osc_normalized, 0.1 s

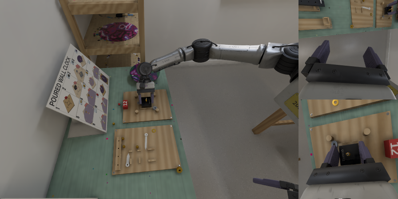R 648 -325 45, 5 64 -77, 100 -8 0, 55. L 467 191 274, 43 -39 -81, -35 -90 25, 94. Base. Camera 719 145 659, -11 -61 -79, -98 18 1

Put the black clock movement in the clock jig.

[0.002, -0.002, -0.011, 0.000, 0.000, 0.007, 0.05, 0.000, 0.000, 0.000, 0.000, 0.000, 0.000, -1.00, 0.000, 0.000, 0.000]
